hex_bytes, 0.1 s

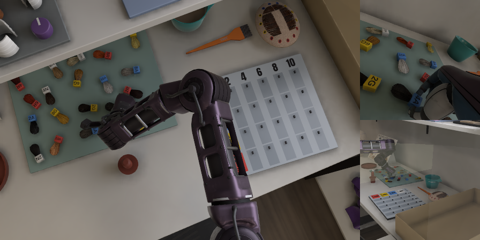R -173 1108 296, -17 98 5, 28 0 96, 9, tips 13 24 104, 13 56 105, 5 36 62, -9 33 55, -18 33 50. Base. Camera 1130, 0 97 23, 100 0 0

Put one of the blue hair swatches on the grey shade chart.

800800800800800800EE58008008008007E77F7800800800800800800800800800800800800
